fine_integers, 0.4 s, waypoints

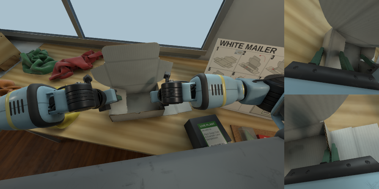R 504 -140 800, 51 0 -86, 1 -100 0, 3. L 491 81 845, 48 -28 -83, 0 -95 31, 50. Base. Camera 191 -9 1282, 58 -8 -81, -14 -99 0
50445,-13971,79993,-30284,-95,-8337,254,49071,8063,84493,27432,1054,6980,4999,0,0,0

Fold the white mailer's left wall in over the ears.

50433,-13809,79290,-30198,-228,-8407,29,49208,8977,81256,29732,139,7666,2820,3,-19,-3
